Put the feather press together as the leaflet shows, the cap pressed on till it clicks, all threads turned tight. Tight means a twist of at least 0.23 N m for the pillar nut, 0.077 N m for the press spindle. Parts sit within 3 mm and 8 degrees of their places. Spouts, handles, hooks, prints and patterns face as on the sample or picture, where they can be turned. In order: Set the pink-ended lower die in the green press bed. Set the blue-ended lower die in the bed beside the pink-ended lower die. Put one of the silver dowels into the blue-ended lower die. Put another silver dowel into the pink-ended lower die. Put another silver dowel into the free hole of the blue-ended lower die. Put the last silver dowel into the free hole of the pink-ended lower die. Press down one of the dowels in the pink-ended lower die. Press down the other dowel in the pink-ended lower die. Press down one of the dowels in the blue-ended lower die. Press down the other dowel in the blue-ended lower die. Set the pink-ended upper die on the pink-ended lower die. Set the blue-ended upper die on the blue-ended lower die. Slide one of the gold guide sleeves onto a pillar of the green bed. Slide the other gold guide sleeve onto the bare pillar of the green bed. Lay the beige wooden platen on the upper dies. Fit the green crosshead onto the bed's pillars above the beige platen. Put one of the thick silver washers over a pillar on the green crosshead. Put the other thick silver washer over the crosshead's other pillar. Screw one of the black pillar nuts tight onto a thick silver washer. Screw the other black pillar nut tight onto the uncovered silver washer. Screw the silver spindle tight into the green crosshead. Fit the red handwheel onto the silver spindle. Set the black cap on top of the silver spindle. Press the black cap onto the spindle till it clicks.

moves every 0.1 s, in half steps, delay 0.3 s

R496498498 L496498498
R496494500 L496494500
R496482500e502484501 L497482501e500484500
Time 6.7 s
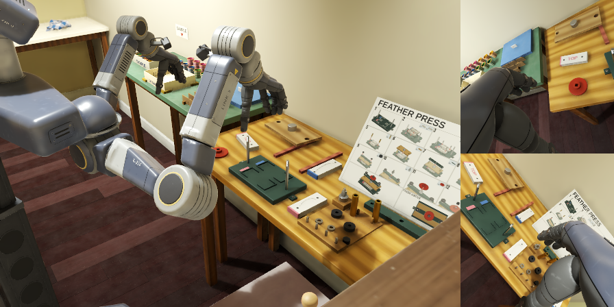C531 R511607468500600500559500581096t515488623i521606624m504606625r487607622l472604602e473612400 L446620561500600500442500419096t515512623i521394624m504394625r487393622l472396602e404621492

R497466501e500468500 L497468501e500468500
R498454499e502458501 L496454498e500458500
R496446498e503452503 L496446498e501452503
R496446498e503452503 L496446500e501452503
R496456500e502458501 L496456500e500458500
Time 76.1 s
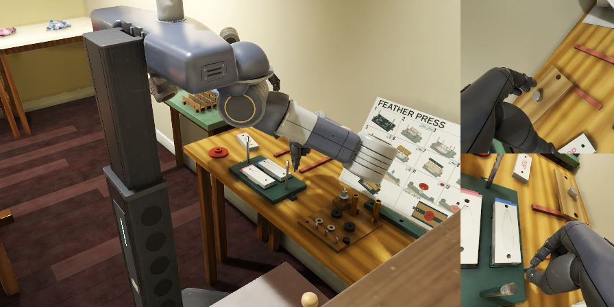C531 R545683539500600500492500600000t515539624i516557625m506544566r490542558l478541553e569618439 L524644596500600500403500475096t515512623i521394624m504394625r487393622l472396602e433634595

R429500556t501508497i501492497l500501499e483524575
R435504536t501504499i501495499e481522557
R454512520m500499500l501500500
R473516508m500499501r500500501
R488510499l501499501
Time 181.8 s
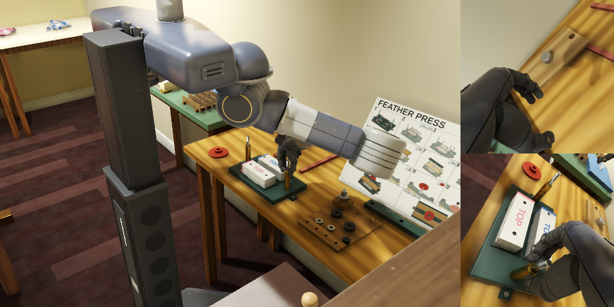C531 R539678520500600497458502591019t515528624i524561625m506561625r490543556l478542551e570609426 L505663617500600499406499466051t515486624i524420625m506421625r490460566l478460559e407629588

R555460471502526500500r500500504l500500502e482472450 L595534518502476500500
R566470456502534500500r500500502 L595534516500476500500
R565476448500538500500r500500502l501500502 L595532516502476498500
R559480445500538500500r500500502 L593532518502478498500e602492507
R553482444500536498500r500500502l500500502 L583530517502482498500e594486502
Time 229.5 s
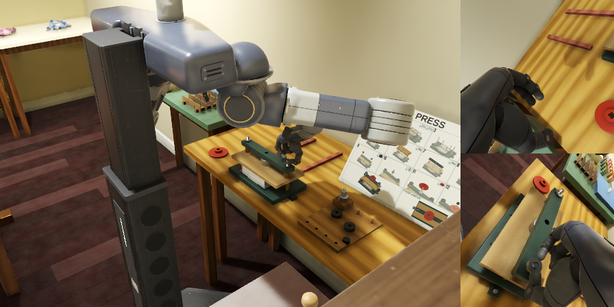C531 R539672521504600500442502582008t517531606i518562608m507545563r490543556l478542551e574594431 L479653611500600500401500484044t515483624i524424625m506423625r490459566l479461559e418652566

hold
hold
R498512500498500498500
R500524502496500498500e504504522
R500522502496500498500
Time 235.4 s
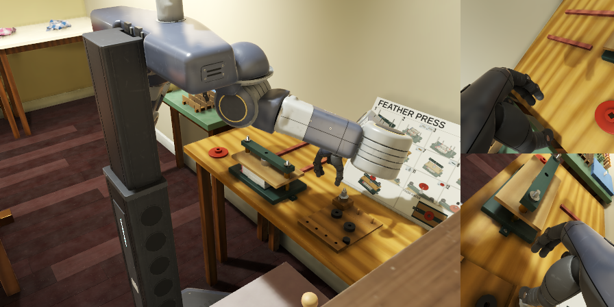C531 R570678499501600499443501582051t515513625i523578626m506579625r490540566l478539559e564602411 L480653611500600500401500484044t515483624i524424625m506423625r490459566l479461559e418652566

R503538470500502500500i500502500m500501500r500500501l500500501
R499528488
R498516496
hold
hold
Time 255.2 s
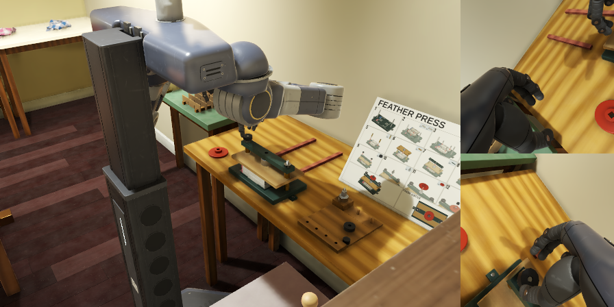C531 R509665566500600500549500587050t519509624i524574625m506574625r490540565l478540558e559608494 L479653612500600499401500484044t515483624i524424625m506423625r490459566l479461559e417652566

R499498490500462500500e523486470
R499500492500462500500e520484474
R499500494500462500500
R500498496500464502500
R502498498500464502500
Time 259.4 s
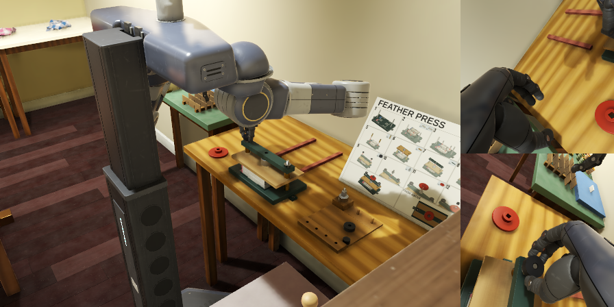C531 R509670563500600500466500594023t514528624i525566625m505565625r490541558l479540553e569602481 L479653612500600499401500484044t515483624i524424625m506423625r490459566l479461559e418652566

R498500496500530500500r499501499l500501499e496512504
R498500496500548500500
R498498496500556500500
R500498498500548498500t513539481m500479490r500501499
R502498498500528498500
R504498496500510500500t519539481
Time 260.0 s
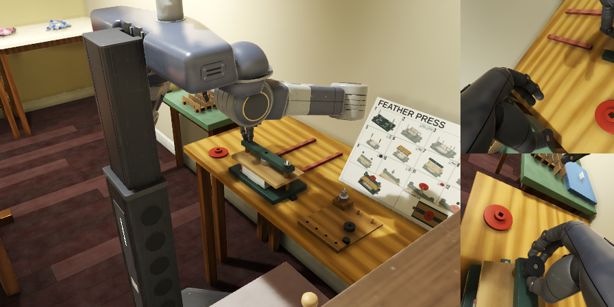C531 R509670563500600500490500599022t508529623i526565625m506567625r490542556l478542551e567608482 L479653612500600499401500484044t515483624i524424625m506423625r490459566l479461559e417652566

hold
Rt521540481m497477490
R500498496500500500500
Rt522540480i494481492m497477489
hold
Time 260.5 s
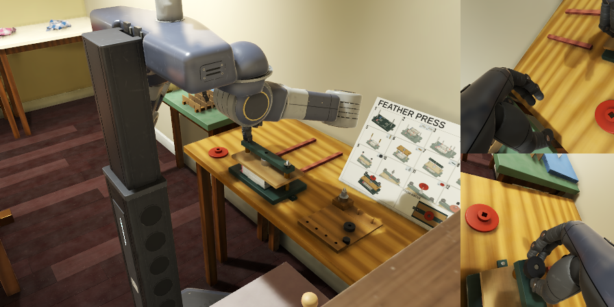C531 R509670563500600500506500600021t505529623i526563624m508568625r490543556l478542551e566610483 L479653612500600499401500484044t515483624i524424625m506423625r490459566l479461559e418652566

Rt523541479
hold
Rt516541480i497481493
Rt513537484i497482494m498479491
Rt506518495i499492498m499490497
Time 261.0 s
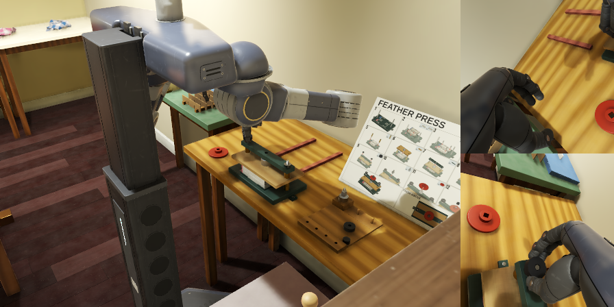C531 R508670563500600500505500600023t514528624i523564624m507568625r490543556l478542551e566610483 L479653612500600499401500484044t515483624i524424625m506423625r490459566l479461559e418652566

R506498497500506498500t500499500i499500500m501500500
Rt500498500i500502500m500501500
Rt501497500i499503500m500502500
Rt501497499i499503499m500503499
Rt501490500i499510500m500509500r500499502l500499501
Rt500490500i499513500m499509500r500498506l501498505
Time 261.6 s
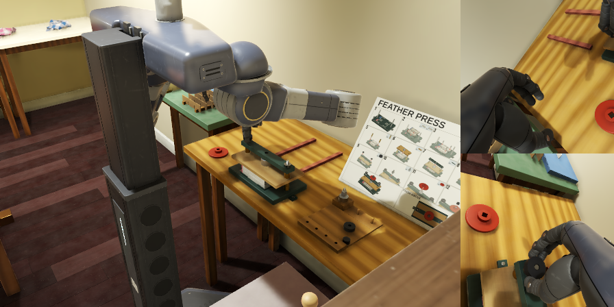C531 R509670563500600500507499600028t514526624i524567625m507570626r490543556l478542551e566610483 L479653612500600499401500484044t515483624i524424625m506423625r490459566l479461559e418652566

Ri500511500m499504500r500499504l500499503
Rt500497500i500502500r500498504l501498505
Rr500499505l501499504
hold
hold
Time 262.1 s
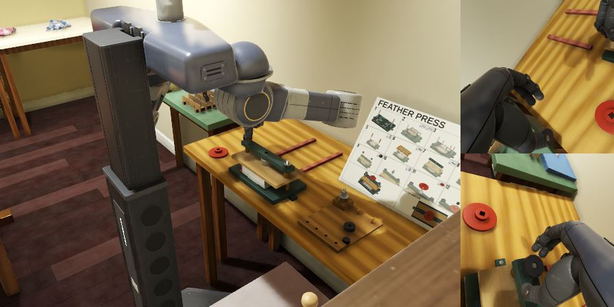C531 R509670563500600500508500600049t515516624i523581625m507579625r490541560l478540555e566610483 L480653612500600500401500484044t515483624i524424625m506423625r490459566l479461559e418652566

Ri500499500r500500502l500500501
R498498498
R500482496
R505462494500498500500
R528460478500496500500
R556470457500492500500e538470431
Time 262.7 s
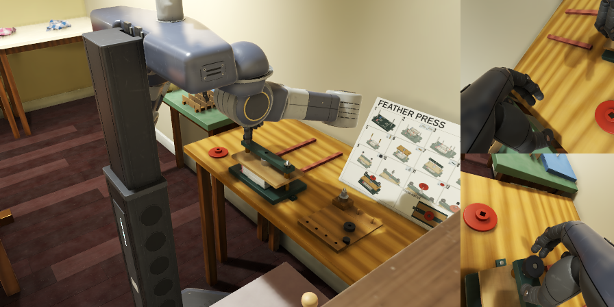C531 R509670563500600500508500600048t515515624i523578625m507578625r490540566l479539559e566610483 L479653612500600499401500484044t515483624i524424625m506423625r490459566l479461559e418652566

R576488438500490500500e543470403
R581500429500488500500e536474389
R579508423498486502500e524474386
R575514422500486500500e514472385
R573518420500486500500e506462388
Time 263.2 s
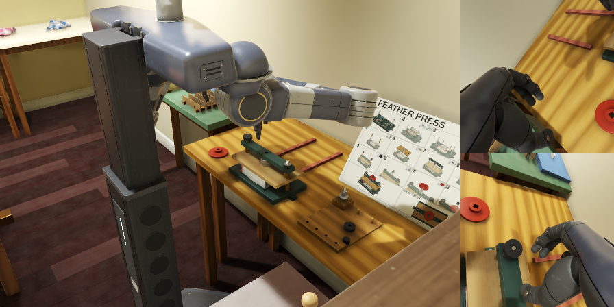C531 R522663553501600500501500600048t515515624i523578625m507578625r490540566l479539559e574603464 L479653612500600499401500484044t515483624i524424625m506423625r490459566l479461559e418652566

R572518418500486500500
R572520418500486500500
R568524416498486500500
R566524414498484500500
R564524413500484500500
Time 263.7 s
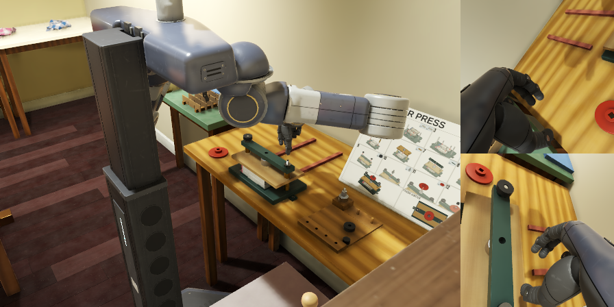C531 R541667534500600500489500599048t515515624i523578625m507578625r490540566l479539559e576595439 L479653612500600499401500484044t515483624i524424625m506423625r490459566l479461559e418652566

R562526413500484500500
R558526411500484500500e453542422
R554526410500484500500e450540429
R552526410500484498500e451536441
R550528408500486498500e454534454
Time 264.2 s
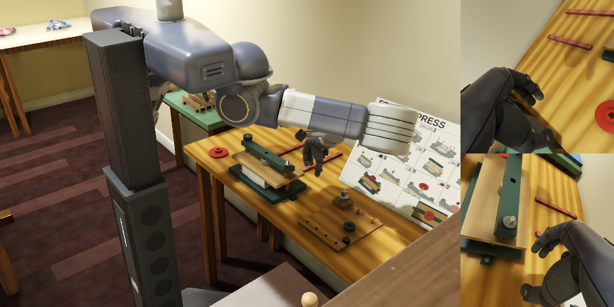C531 R561674508500600500475500597048t515515624i523578625m507578625r490540566l479539559e565595410 L480653611500600499401500484044t515483624i524424625m506423625r490459566l479461559e418652566

R548530408498486500500e459528462
R540530413498488500500e466524473
R531530420500490500500e474516480
R521528442500492498500e483514488
R509528469
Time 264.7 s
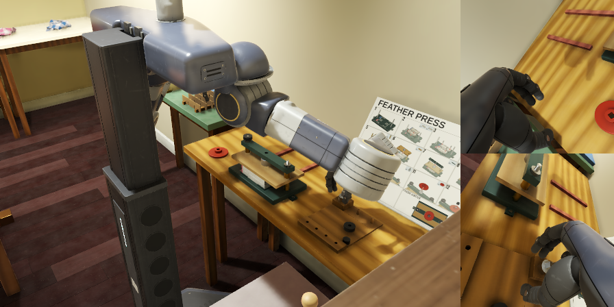C531 R575682483500600500463500593048t515515624i523578625m507578625r490540566l479539559e552603397 L480653611500600500401500484044t515483624i524424625m506423625r490459566l479461559e418652566

R501518488498498500500
R500506496
R500500500
hold
hold
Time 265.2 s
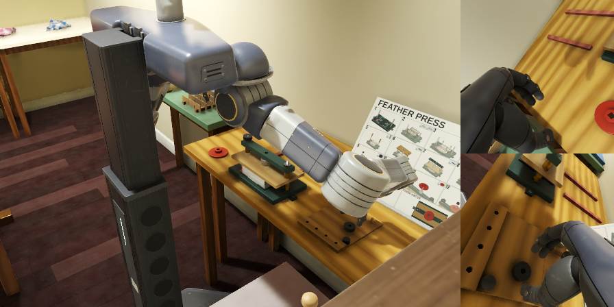C531 R579689472500600500458500591048t515515624i523578625m507578625r490540566l479539559e550607396 L480653611500600500401500484044t515483624i524424625m506423625r490459566l479461559e418652566

hold
hold
R498498502
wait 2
R498516500t500502500i500499500m500498500
R498530500t500505500i500496500m500495500
R498534500
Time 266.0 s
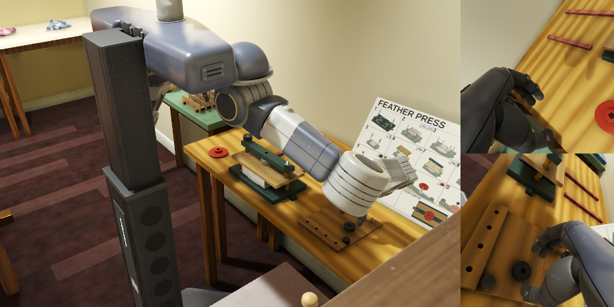C531 R579689473500600500458500591048t515515624i523578625m507578625r490540566l479539559e550606396 L480653611500600500401500484044t515483624i524424625m506423625r490459566l479461559e418652566

R498530500t500504500i500496500m500495500
R498522500t500503500i500496500m500495500
R498514500t500503500i500496500m500495500
R498506498t500503500i500496500m500495500
Rt500503500i500496500m500495500
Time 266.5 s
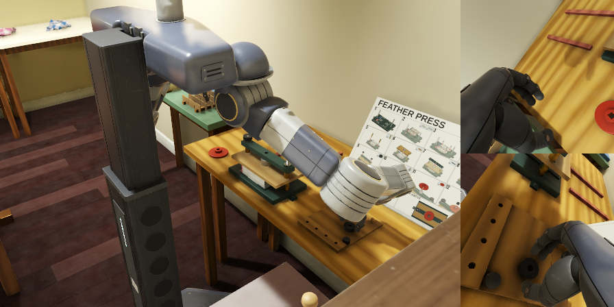C531 R579696473500600500458500591038t515520624i523573625m507572625r490540566l479539559e550612398 L480653611500600500401500484044t515483624i524424625m506423625r490459566l479461559e418652566

R498500500t500503500i500496500m500495500
R498500500t500503500i500496500m500495500
Rt500499500i500496500m499500500
Ri500498500
Rt500508498i500498499m500496498r500500499
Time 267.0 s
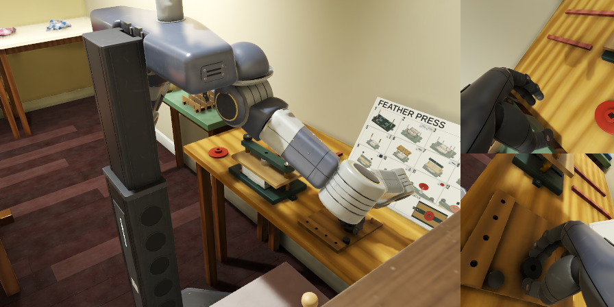C531 R579698473500600500458500591028t515523624i523567625m507565626r490540566l479539559e549613398 L480653611500600500401500484044t515483624i524424625m506423625r490459566l479461559e418652566

Rt501517496i499495498m500491497r500500497l500500497
R496496502500498500500t501512498i500497499m500494498l501500497
R489482509500494500500t501511498i499495499m500494498r500500497e510482501
R480466520500488500500t501513498i499494499m500493498r500500497l501501498
R466456539500478500500t501514497m500493497l501500498
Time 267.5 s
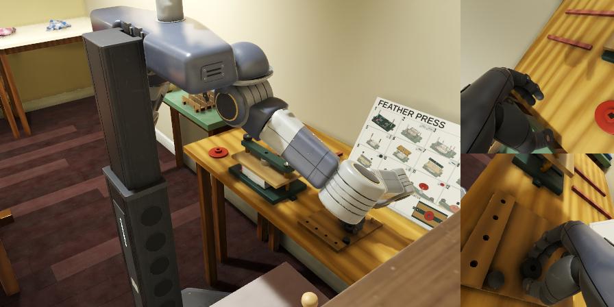C531 R579698473500600500458500591025t515525624i523566625m506563625r490540564l478539558e550613398 L480653611500600500401500484044t515483624i524424625m506423625r490459566l479461559e418652566

R453450556500468500500r500500497l500500498
R447450558500464500500r500500497l500500498e541474534
R449452556500462500500l500500498e543474540
R451454554500462500500e542480546
R453456552500464500500r500501498l500501498e540482550
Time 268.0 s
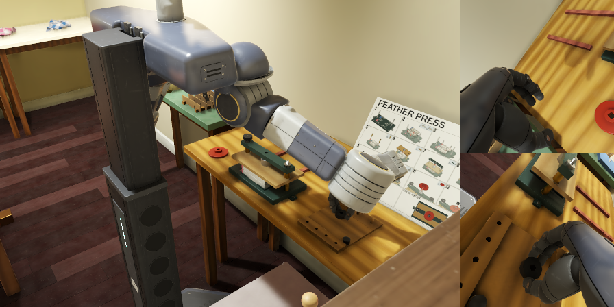C531 R572689481500600500444500583025t515525624i523566625m506563625r490540561l479540555e555608401 L480653611500600500401500484044t515483624i524424625m506423625r490459566l479461559e418652566

R453458552502464500500e539482556
R453458552502462500500
R453458552500464500500r500501499l500501499
R453458552500464500500
R449458554500464500500e531484579
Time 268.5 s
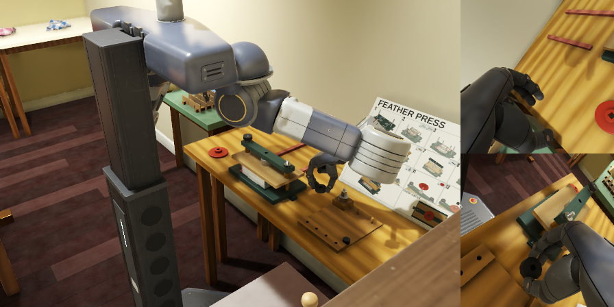C531 R558676498500600500417500555025t515525624i523566625m506563625r490540557l479541552e568600417 L480653611500600500401500484044t515483624i524424625m506423625r490459566l479461559e418652566

R449458558500464500500r499502499e528482589
R447462559500466502500e522488592
R449472556500470502500e514492588
R465494537500478500500
R482514519502488500500
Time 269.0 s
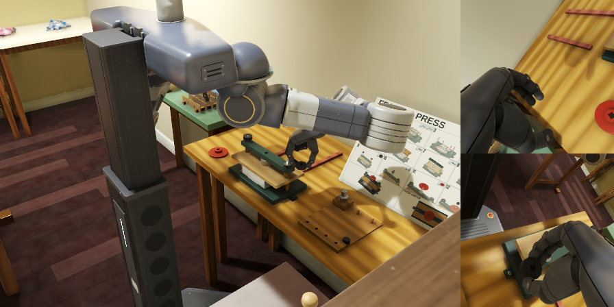C531 R545664513500600500403500523025t515525624i523566625m506563625r490542556l478542551e576597439 L480653611500600500401500484044t515483624i524424625m506423625r490459566l479461559e418652566

R491514505502494500500t501515496i499493498
hold
Rm499492497
R500500498
hold
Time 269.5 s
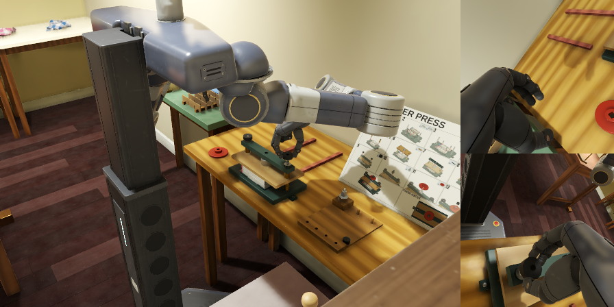C531 R538664521500600500400500509024t515525624i523566625m506563625r490543556l478542551e576598448 L479653612500600500401500484044t515483624i524424625m506423625r490459566l479461559e418652566

R500504498498500500500
R502508500498500502500
R500508500
R500506498
R498504498
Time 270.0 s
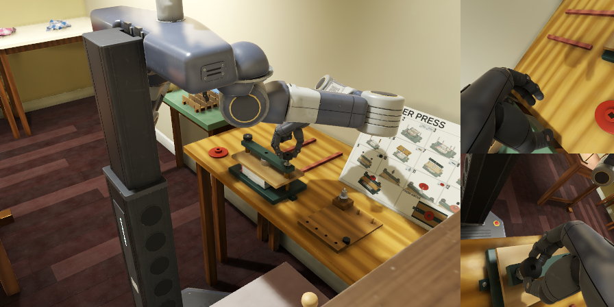C531 R538665521500600499400500509024t515525624i523566625m506563625r490543556l478542551e576598449 L479653611500600500401500484044t515483624i524424625m506423625r490459566l479461559e418652566

R498504498
R498506498t501513497m500493498
hold
hold
R500500498
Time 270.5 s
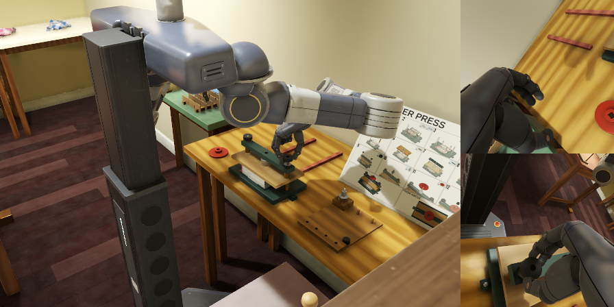C531 R538667521499600499400499509024t516525624i523566625m506563625r490543556l478542551e576600449 L479653611500600500401500484044t515483624i524424625m506423625r490459566l479461559e418652566

hold
hold
hold
hold
hold
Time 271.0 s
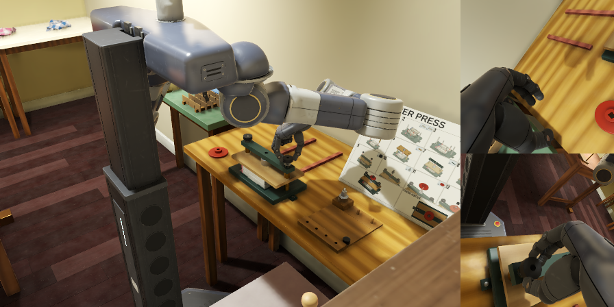C531 R538667521499600499400499509024t516525624i523566625m506563626r490543556l478542551e576600449 L479653612500600500401500484044t515483624i524424625m506423625r490459566l479461559e418652566

R498500496
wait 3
R498502498
R498504498
R500504498
R500504498t500514497m500493497
hold
hold
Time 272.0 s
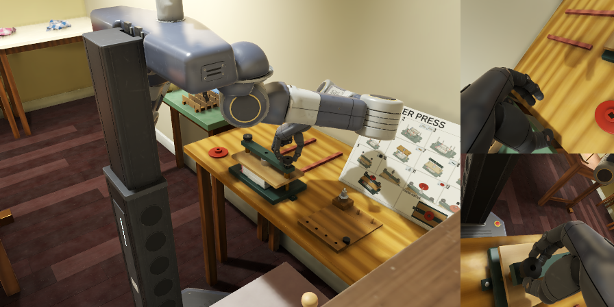C531 R538668521499600499400499509024t516525624i523566625m506563626r490543556l478542551e576600449 L479653612500600500401500484044t515483624i524424625m506423625r490459566l479461559e418652566

R496502498t500512497i500494498m500494497
R491500493502500498500t500504499i500498499m500498499
R480500482t500499500i500501500m500501500e501492486
R466500471t501499500i500503501m500503501
R452500476t503500500i500505501m500505501
R446500493t502503499i500506500m500505500
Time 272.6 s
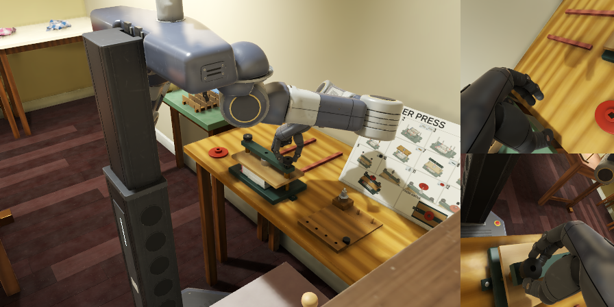C531 R538668520500600500400500509026t514522624i523564625m506562625r490543556l478542551e576600448 L480653612500600499401500484044t515483624i524424625m506423625r490459566l479461559e418652566

R456500518t498505499i500506500m500509500r500499504l500499504
R473500538t495505499l500499503
R498500546t492503500r500498507l501498506e498504542
R521502540t490498500r500500504l500500503e499498532
R538502519t491494501r500500504l500500503e501496510
